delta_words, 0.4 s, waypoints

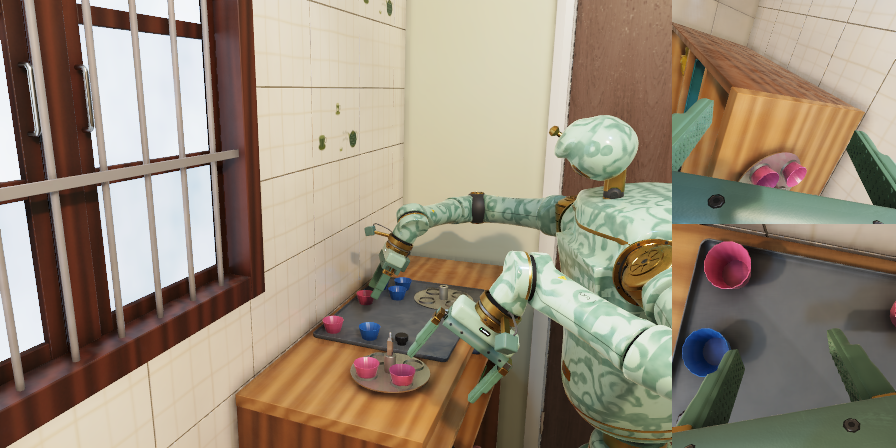R 97 507 1387, -46 89 2, 0 -2 100, 69. L 172 445 820, -54 82 16, -79 -57 22, 110. Base. Camera 609, 0 23 97, 100 1 0

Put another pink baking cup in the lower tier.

R right 7 down 26 away 140 tipnear 1 cw 12 tipleft 4 L right 0 tipaway 0 B500500500
